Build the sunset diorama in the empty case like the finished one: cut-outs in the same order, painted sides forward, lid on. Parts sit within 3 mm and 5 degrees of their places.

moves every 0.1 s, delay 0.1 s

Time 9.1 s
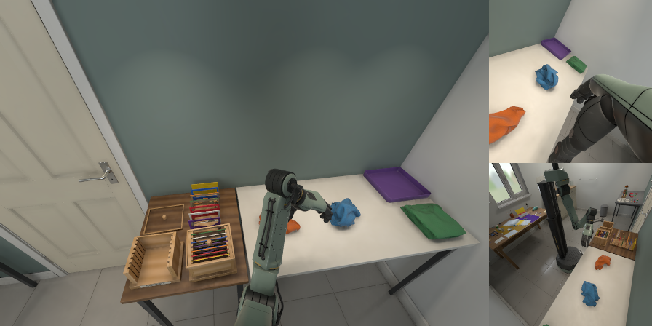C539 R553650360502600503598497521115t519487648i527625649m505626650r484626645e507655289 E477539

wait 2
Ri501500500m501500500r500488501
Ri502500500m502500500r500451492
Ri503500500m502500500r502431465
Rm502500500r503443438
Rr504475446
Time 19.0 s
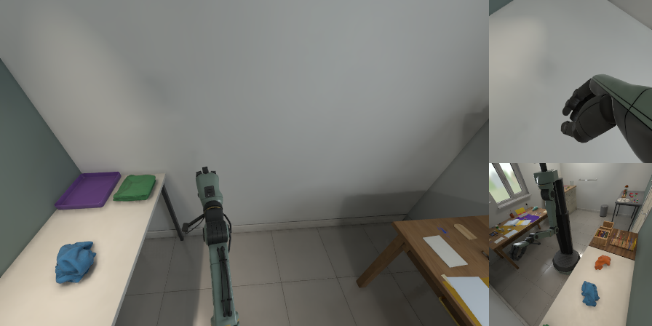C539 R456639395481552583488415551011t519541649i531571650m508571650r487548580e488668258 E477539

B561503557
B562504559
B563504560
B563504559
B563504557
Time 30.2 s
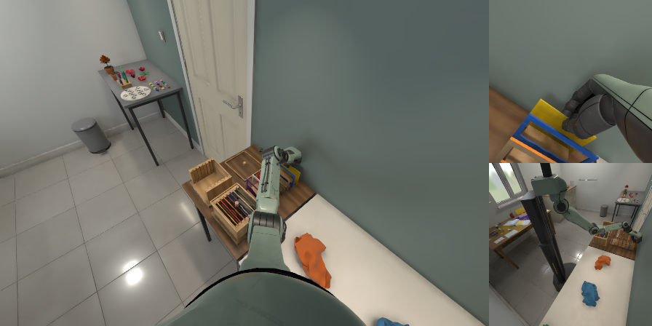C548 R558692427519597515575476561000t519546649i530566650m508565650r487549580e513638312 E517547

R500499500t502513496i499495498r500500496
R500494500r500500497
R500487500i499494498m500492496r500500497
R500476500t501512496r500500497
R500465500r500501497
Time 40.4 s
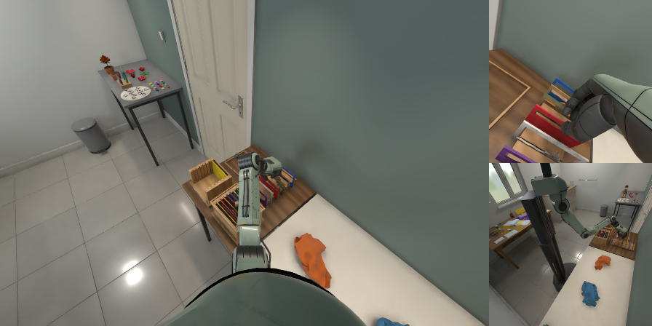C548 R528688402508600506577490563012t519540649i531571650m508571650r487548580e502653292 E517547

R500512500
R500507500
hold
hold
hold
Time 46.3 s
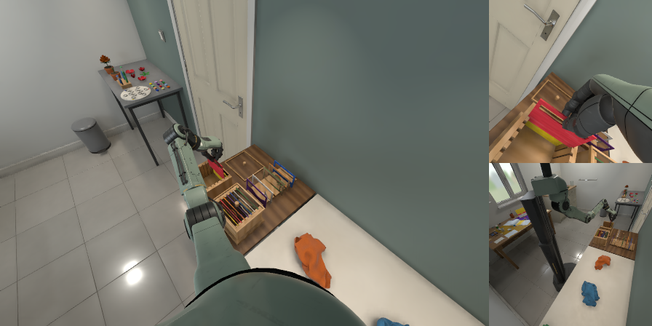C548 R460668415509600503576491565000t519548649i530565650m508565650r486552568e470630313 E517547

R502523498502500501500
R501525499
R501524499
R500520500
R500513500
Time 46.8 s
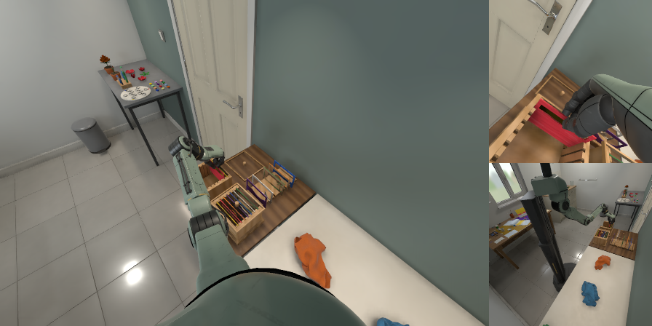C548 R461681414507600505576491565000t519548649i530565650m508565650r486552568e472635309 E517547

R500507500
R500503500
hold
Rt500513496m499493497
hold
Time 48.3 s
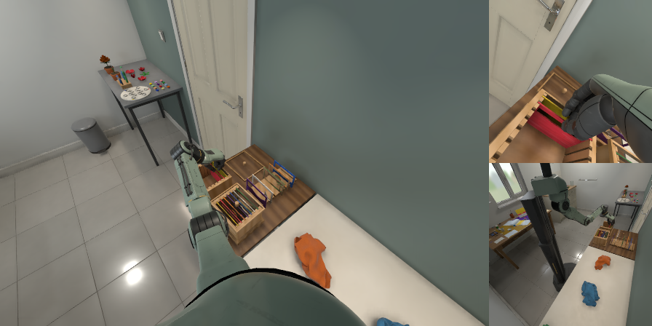C548 R461685414507600505576491565007t519543649i530569650m508569650r486551568e472635309 E517547

R500499500r500499507
R500495500r500500505
R500490500
R500482500m500499500r500500502
R503476500
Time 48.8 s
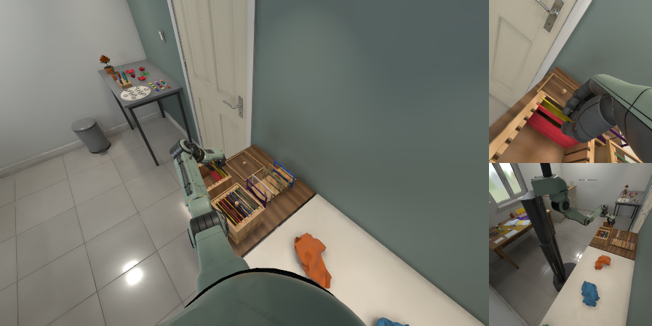C548 R461683414507600506576491565012t519541649i530572650m508572650r487549579e472635309 E517547

R511477500499500499500
R523482500497500497500
R537489501495500495500
R549494502494501493500
R559499502493501491500
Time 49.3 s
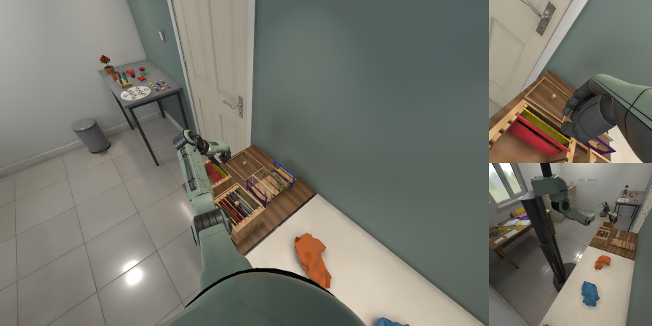C548 R471672414511599502575490565012t519541649i530572650m508571650r486549580e475634311 E517547

R565502502492500491500
R568506502492500491500
R569509502492501491500
R567512502493500491500
R564514502494500492500
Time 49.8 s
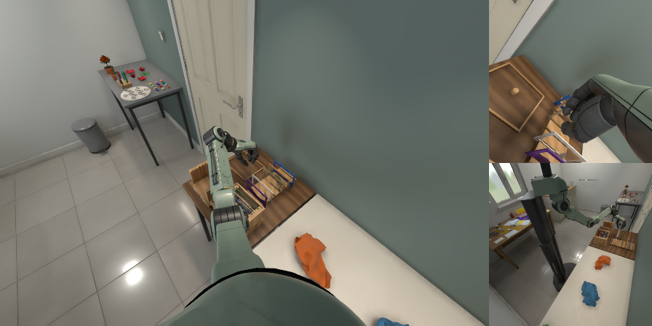C548 R507674415527595487574488566012t519541649i530572650m508571650r486549580e487634315 E517547

R557516501495500493500
R549515501496500495500
R538514501498500496500
R528512501499500497500
R518509500
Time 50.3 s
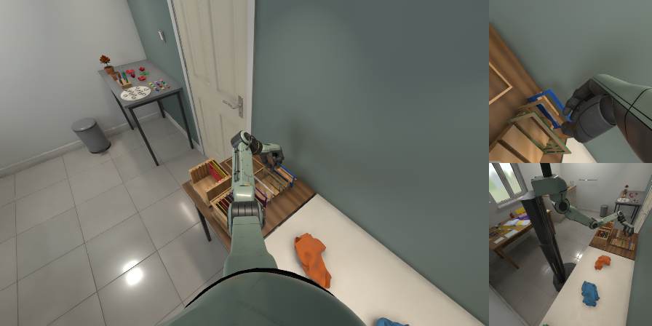C548 R537682415537590478573487567012t519541649i530572650m508571650r486549580e499632318 E517547

R511506500
R504504500
R501501500
hold
hold
R500506500
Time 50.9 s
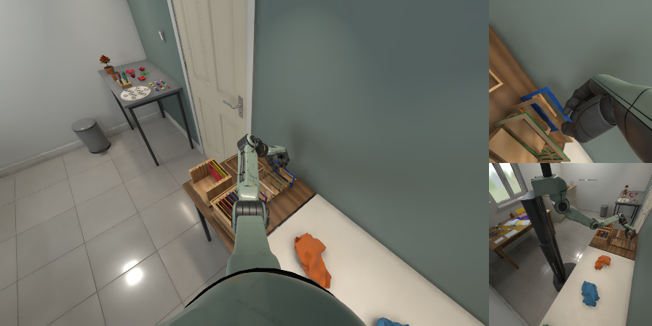C548 R543685415538590477573486567012t519541649i530572650m508571650r486549580e501632318 E517547

R500511500
R500515501
R500516501
R500513500
R500507500
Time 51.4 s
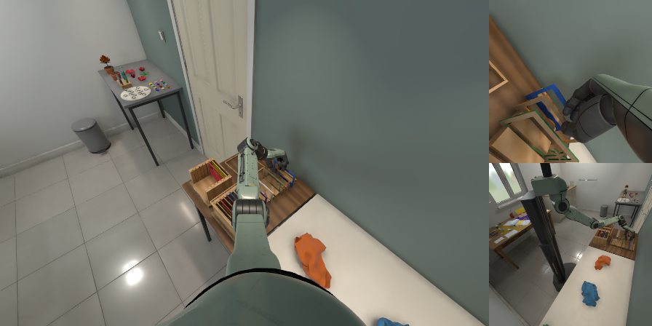C548 R543691415538590477573486567012t519541649i530572650m508571650r486549580e501631319 E517547

R500503500
hold
hold
hold
Rt500503500i500496500m500496500
Rt500505500i500495500m500494500
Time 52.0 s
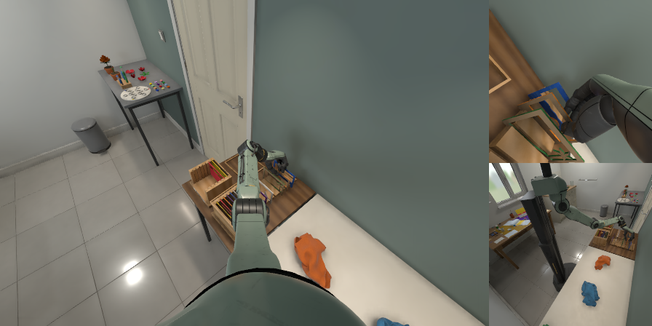C548 R543693415538590477573486567012t519541649i530572650m508571650r486549580e501631320 E517547

Rt500505500i500495500m500494500
Rt500505500i500494500m500494500
Rt500505500i500495500
Rt500504498i500499499m500498498
Rt501509497i499498498m500496497r500500497
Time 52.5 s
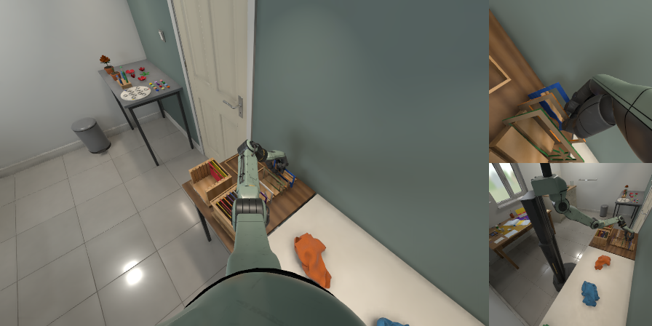C548 R543693415538590477573486567000t519545649i531564651m508564651r486549580e501631320 E517547

Rt501513495i499496497m499494496r500500496
R500497500t501511496
R500492500t501512496i499494498m499493497r500500497
R500483500r500500497
R500473500r500500497
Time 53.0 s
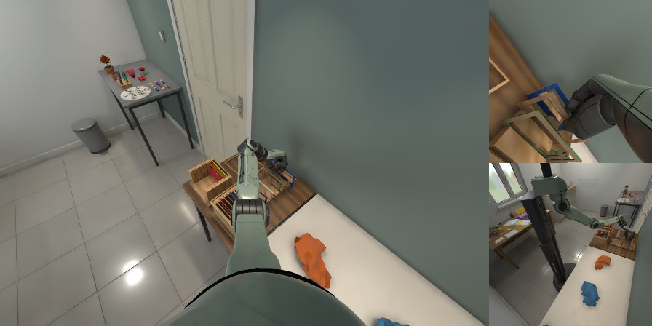C548 R543691415538590477573486567000t519547648i531565649m508564650r486549575e501631319 E517547

R500465500i499495498r500501497
R500459500
R498460500499498500500r500501497
R495466500499494500500
R490474500499487500500r500501497
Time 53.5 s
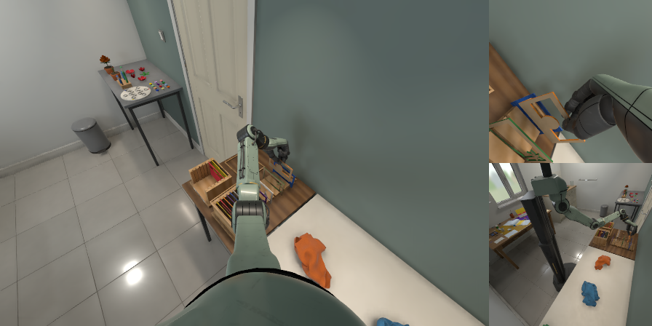C548 R542671415539590478571486569000t519547648i531564649m508564650r486550570e501632318 E517547

R483478501499479499500
R476481501499471499500
R471483501499464499500
R469486501499461499500
R470489501499461500500
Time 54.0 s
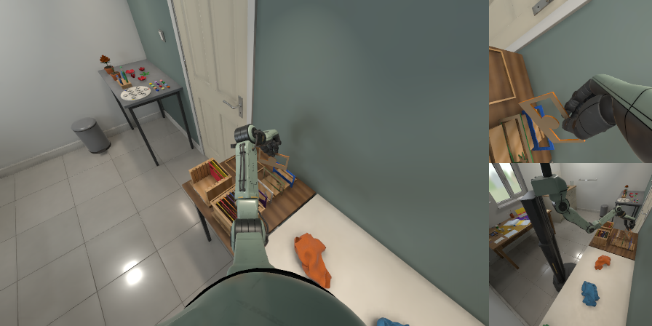C548 R530659417546589499527487596000t519547648i531564649m508564650r486551568e501642309 E517547

R471491501499461500500
R471493500499461499500
R470494500500462500500
R470496500500462500500
R470496501500461500500
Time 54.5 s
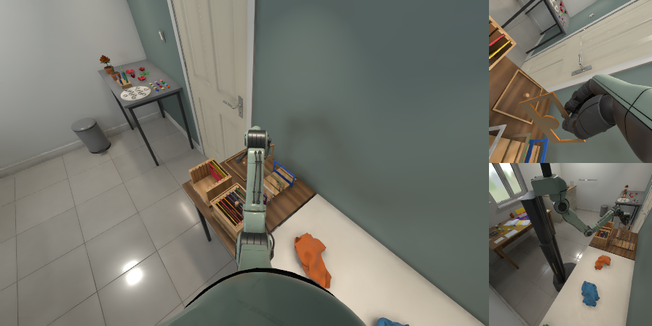C548 R513655418537588530455488589000t519547648i531564649m508564650r486551568e504647301 E517547

R470497501499459500500
R469497500499458500500
R468499500500458500500
R467500499500459500500
R467501499500460501500
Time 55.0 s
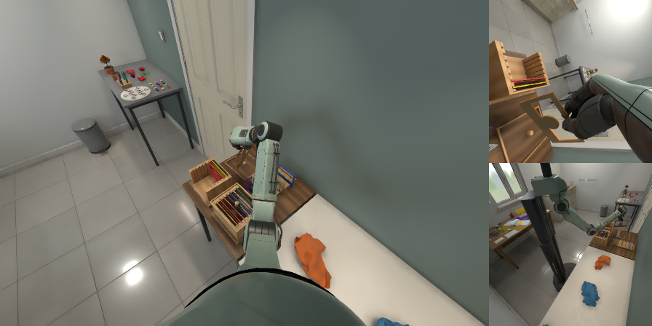C548 R494653419508587549406491531000t519547648i531564649m508564650r486551568e510642307 E517547

R467501498500460501500
R468502497500463500500
R469503496499467500500
R468505494499469500500
R467506491500470500500
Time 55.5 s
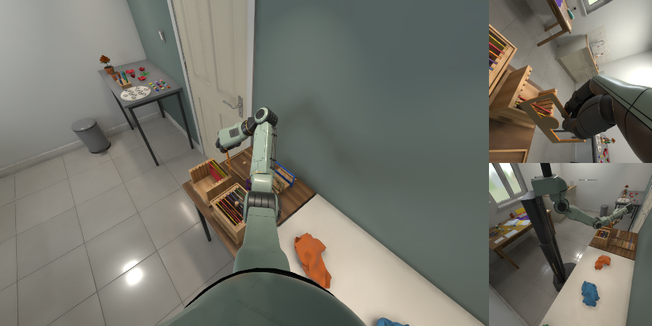C548 R477654417477586545405491469000t519547648i531564649m508564650r486551568e510626323 E517547

R469508488500476500500
R473508486500483500500
R480507487500490500500
R489505491500495500500
R495503495
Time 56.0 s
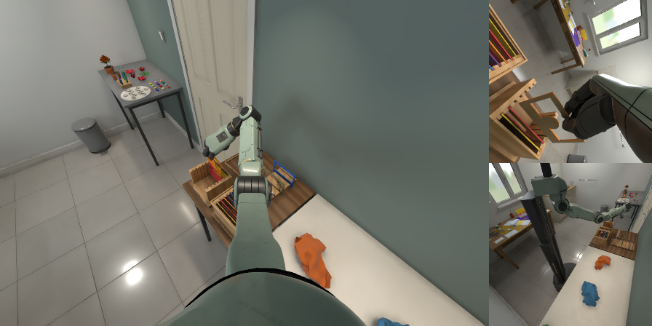C548 R460658410461586533425492434000t519547648i531564649m508564650r486551568e503617330 E517547

R498501498
R499501499
hold
hold
hold
R501502499501498501500
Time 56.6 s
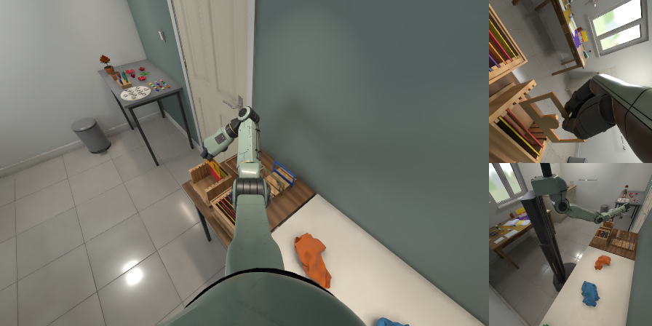C548 R459659409461586533426492433000t519547648i531564649m508564650r486551568e502618329 E517547

R501505498501496502500
R501507498
R501506500
R500506500
R500506500
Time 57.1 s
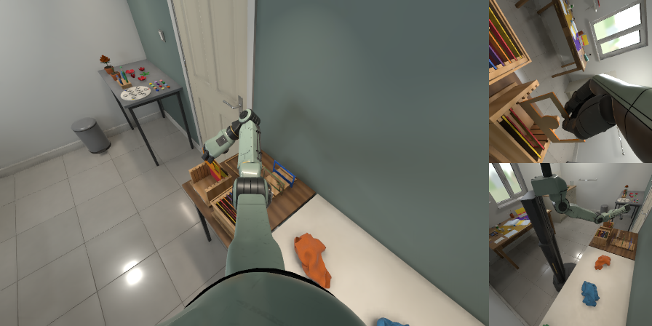C548 R460662409458585532428491431000t519547648i531564649m508564650r486551568e502617329 E517547

hold
R500501500501500500500
hold
hold
R501501499
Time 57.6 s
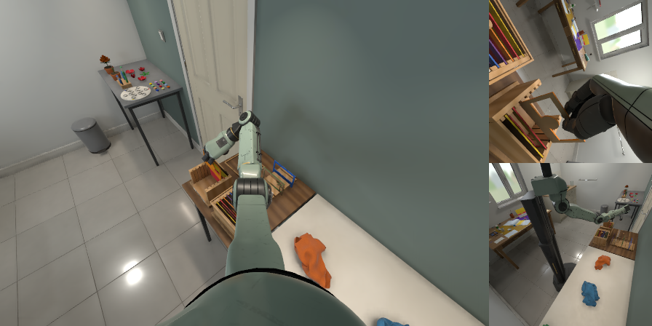C548 R460664409458585533428491431000t519547648i531564649m508564650r486551568e502618329 E517547

R502502498
R501504498499500500500
R500506499
R499507501498500499500
R498507502498500498500
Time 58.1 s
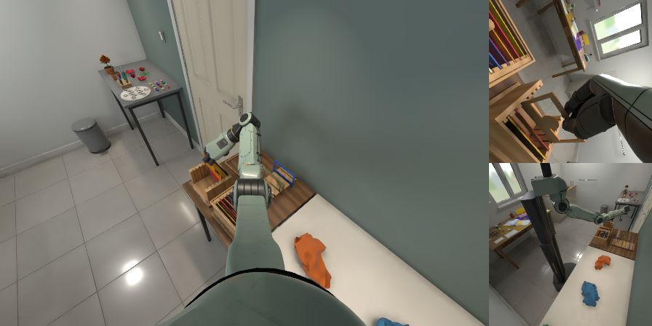C548 R460665408458585532428491431000t519547648i531565649m508564650r486551568e502618329 E517547

R499504501
hold
hold
hold
R499504502499500497500
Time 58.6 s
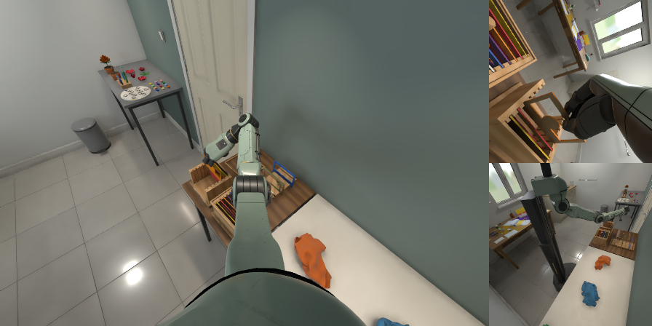C548 R460667409459586531428491431000t519547648i531565649m508564650r486551568e502616330 E517547

R497510503499500494500
R496515503500500492500
R496518502501500492500
R497521501503500493500
R499524500504500494500
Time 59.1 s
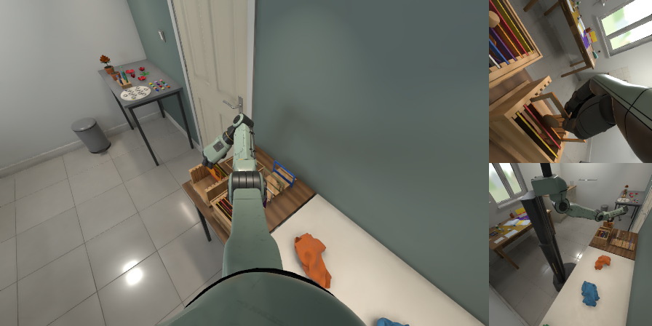C548 R459674410469590530428498431000t520547648i531565649m508563650r486551568e499613332 E517547

R499520500503500495500
R499514500502500496500
R500510499
R500507500
R501503500501500500500
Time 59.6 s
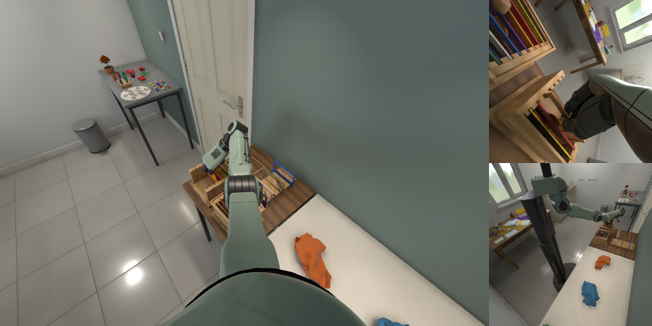C548 R458684410476591534428507431000t520547648i531565649m508563650r486551568e496616330 E517547

hold
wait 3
R500499500t501510497i499496499m500495498r500501500
Rt500503499i500499500m500498499
Rt500499500i500500499m500501500r500499500
Ri500501500r500499500
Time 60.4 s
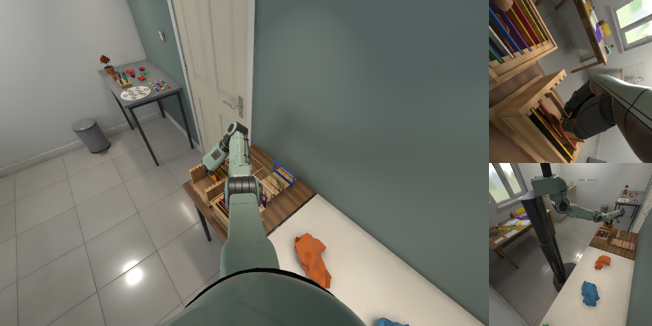C548 R458684410476590535428508431000t520546648i531566650m508563650r486551568e496617329 E517547

Ri500501500m500501500
Rt500499500i500501500m500501500
Rt500497500i500503500m500503500
Rt500496500i500504500m500504500
Ri500503500m500504500r500500502
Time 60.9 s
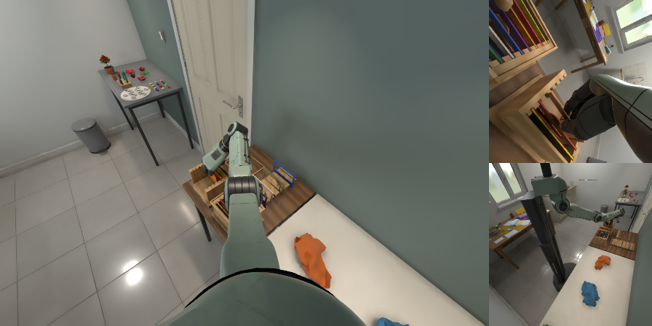C548 R458684410476590535428508431004t520544649i531568650m508566650r486551568e496617329 E517547

Rt500499500m500504500r500499506
R500499500r500499506
R500495500r500499507
R500489500r500499506
R500482500500501500500
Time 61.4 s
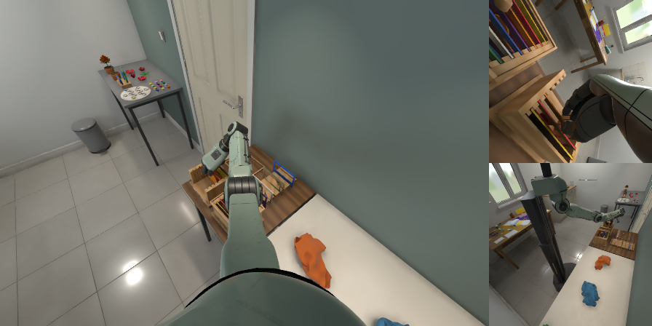C548 R458683410476590535428508431011t520541649i531571650m508571650r486549575e496617329 E517547

R500478500499503500500
R501483499498510500500i500501500r500500501
R502490499497517499500
R502494500496525499500
R502494500496532500500
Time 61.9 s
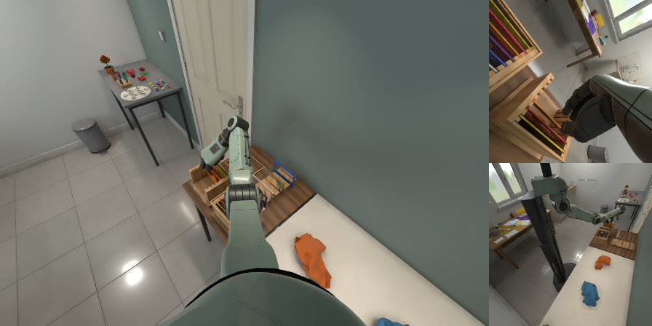C548 R459674410482592536419507442011t520541649i531571650m508571650r486549579e497623325 E517547

R503496499495536501500
R504496500495537501500
R504497501495538502500
R504498501496539503500
R505498501496538503500
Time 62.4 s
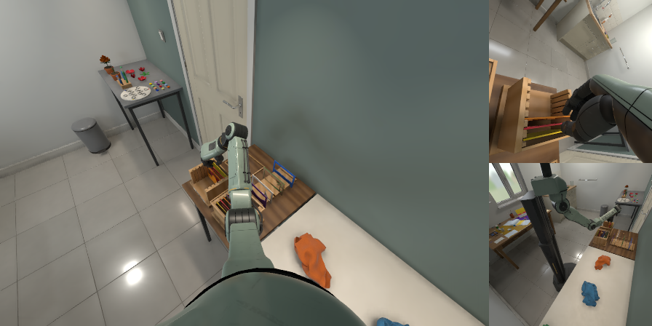C548 R462672410504595531400503505011t520541649i531572650m508571650r486549579e496637313 E517547

R505498500496537504500
R506499500497537504500
R507499501498537504500
R507499501498536505500
R508500500499536505500
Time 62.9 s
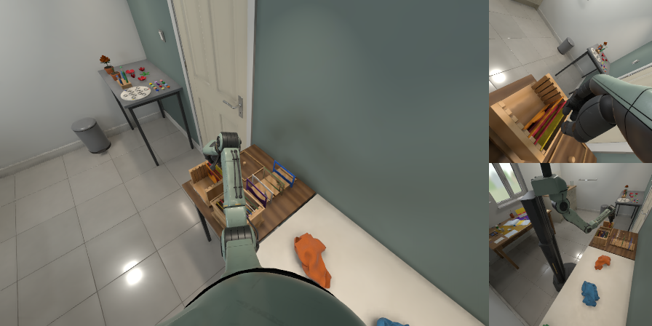C548 R465671410514597518423499564011t520541649i531572650m508571650r486549579e493645303 E517547

R508500500500537505500
R509500500500537505500
R509500500501537504500
R510501499501537504500
R510501499502537504500
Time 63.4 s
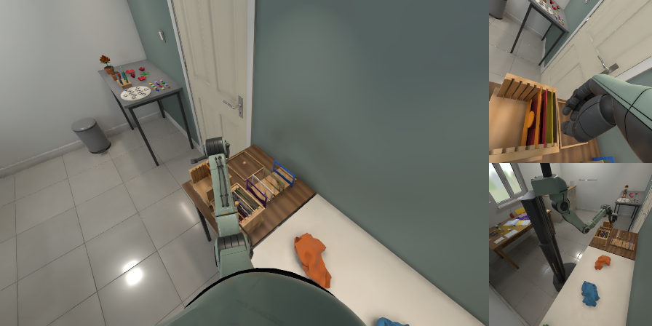C548 R470671410512599507491494599011t520541649i531572650m508571650r486549579e489648299 E517547

R511501498503537503500
R514502498503537503500
R515502497503536503500
R516503496503531502500
R518503496502525500500
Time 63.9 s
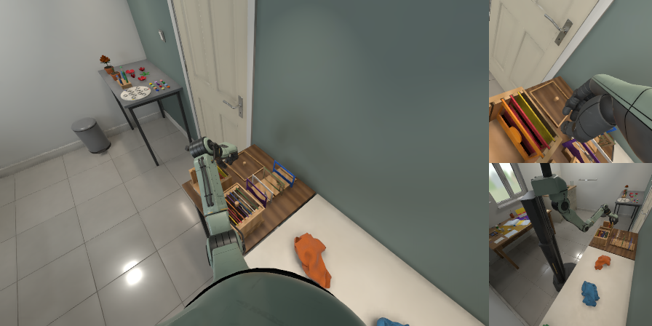C548 R477671409507600506558491581011t520541649i531572650m508571650r486549579e483646301 E517547

R522504495501516500500
R526506493501508500500
R535510488500504500500
R542512483
R544517477
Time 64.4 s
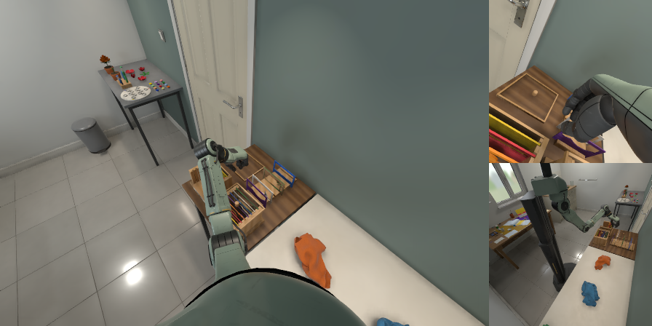C548 R491674405508599507578489562011t520541649i531572650m508571650r486549579e487647299 E517547

R541518474
R532516474
R522513477
R513509484
R507506491
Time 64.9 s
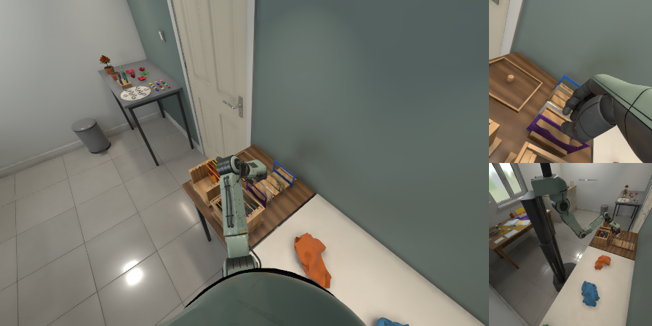C548 R509682393508599507578490562011t520541649i531572650m508571650r486549579e496657285 E517547

R503503496
hold
hold
R500500500
R500505500
R500511500
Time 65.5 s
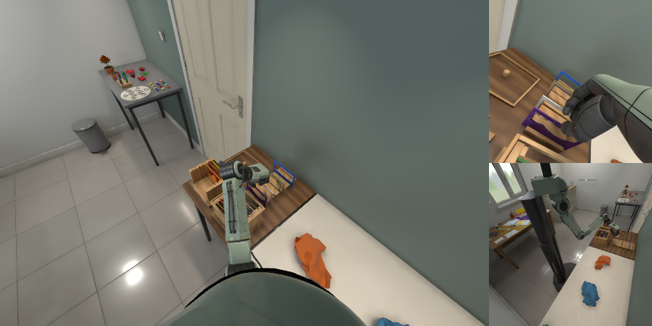C548 R512684389508599507578490562011t520541649i531572650m508571650r486549579e497658282 E517547

R500515500
R500516500500499499500
R500512500
R500507500500500500500
R500503500
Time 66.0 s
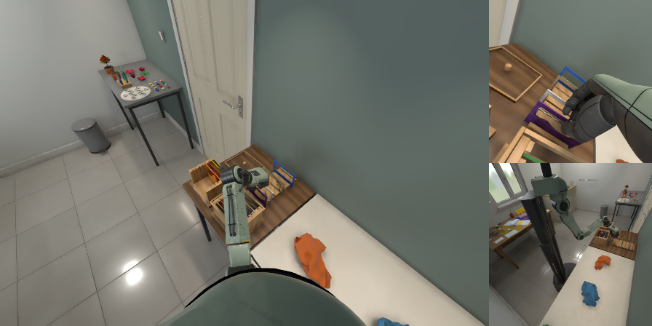C548 R512691389509599507577489563011t520541649i531572650m508571650r486549579e497659280 E517547

hold
hold
R500500500t500503500i500497500m500496500
Rt500505500i500496500m500495500
Ri500496500m500495500
Rt500504500i500495500m500495500
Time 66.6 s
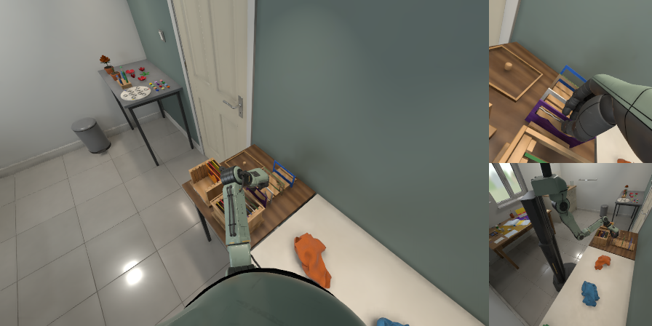C548 R512692389509599507577489563006t520544649i531569650m508568650r486549579e497659280 E517547

Rt500504500i500495500m500495500
Rt500499500i499495500m500500499
Rt500504498i499500499m500498498
Rt501510497i499498499m499496498r500500498
Rt501515495i499497498m499494498r500500496
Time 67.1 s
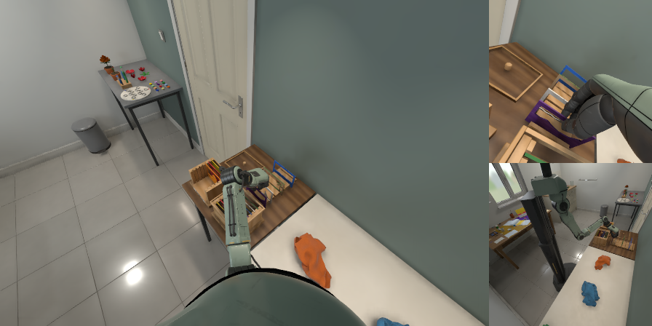C548 R512692389509599507577489563001t520545649i531564650m508565650r486549579e497659280 E517547

Rt501513496i499495498
R500497500m500493497r500500497
R500492500r500500497
R500482500r500500497
R500470500r500501497
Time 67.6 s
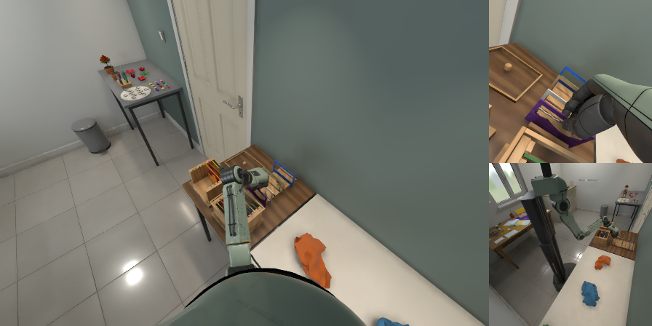C548 R512691389509599507577489563000t520547648i531565649m508564650r486549574e497658280 E517547

R500458500r500501497
R499450500
R491450503r500501497
R478453508498500499500
R460460514497500499500
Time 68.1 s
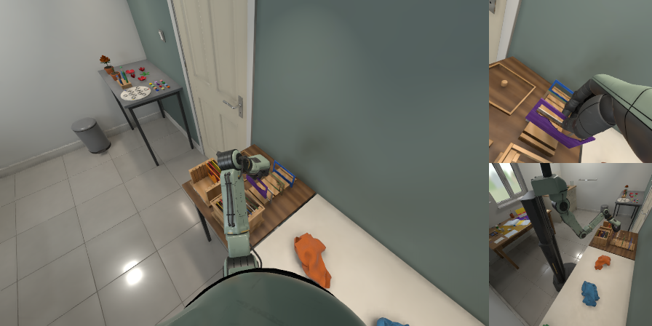C548 R512671389508599507577489562000t520547648i531565650m509564650r486550570e495655288 E517547

R443469520497500498500r500501499
R433478523497500498500
R429487524497500498500
R433496523497500499500
R440502521497500499500
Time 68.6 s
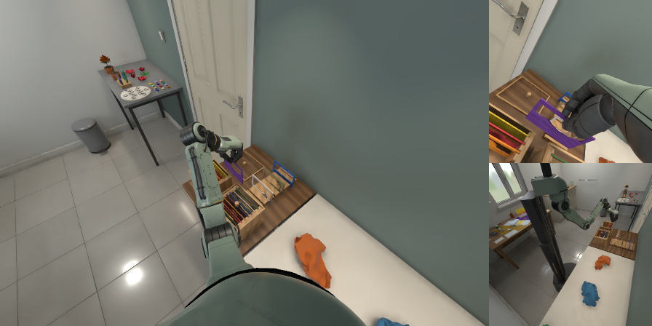C548 R480653400512599502577490563000t520547648i531565650m509564650r486551568e478640306 E517547

R450507517
R461511513
R473512509500499501500
R485509505
R494505503
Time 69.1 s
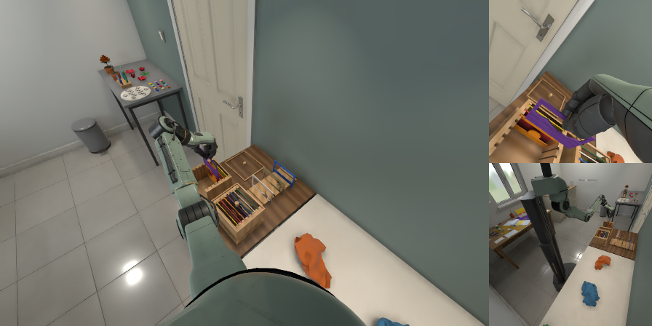C548 R455657408514599498577490563000t520547648i531565650m509564650r486551568e464627314 E517547

R498503501
R499501501
hold
hold
hold
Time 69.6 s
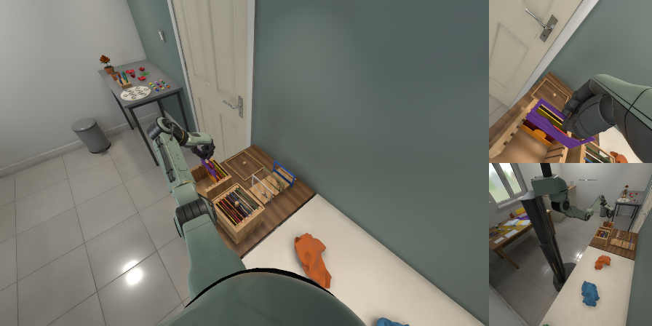C548 R453658409513599498577491564000t520547648i531565650m509564650r486551568e463626314 E517547

R500502500498498499500
R500505501497496498500
R500506501
R500506501
R500506500
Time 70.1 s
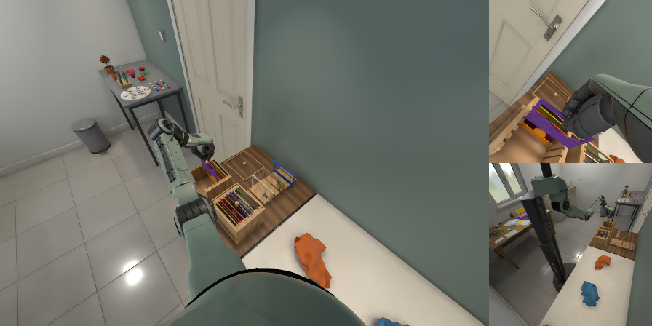C548 R453661410515599496574491566000t520547648i531565650m509564650r486551568e463625314 E517547

R500505500
R500503500
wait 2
R500500499
hold
R499501501
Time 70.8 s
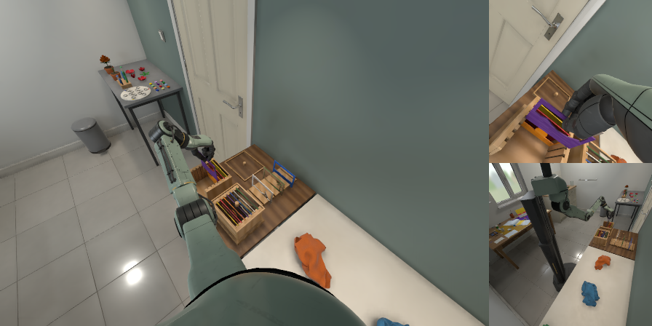C548 R453662410515599496574491566000t520547648i531565650m509564650r486551568e464626314 E517547

R499502502
R499504501
R500506500501500501500
R501507499
R502507498502500501500
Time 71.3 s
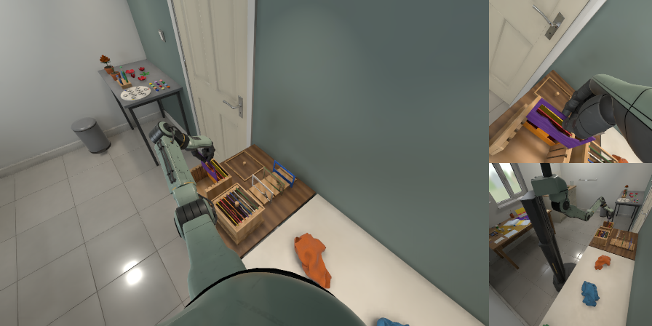C548 R452664410514599497574491566000t520547648i531565650m509564650r486551568e464626314 E517547

R502504498
hold
R500500500
hold
R500501500
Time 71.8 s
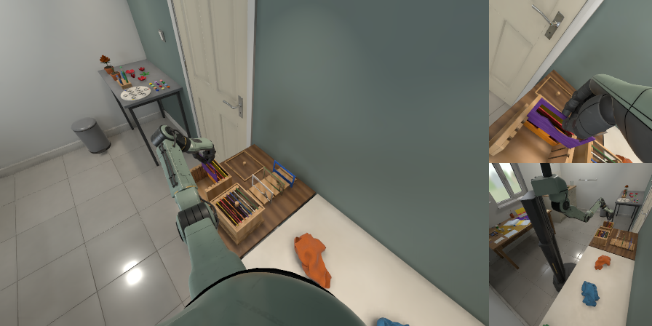C548 R453666410514599499574491566000t520547648i531565650m509564650r486551568e464628312 E517547

R501503499501500502500
R502507497502499503500
R503513496503499502500
R503518497503500502500
R502523498502500502500
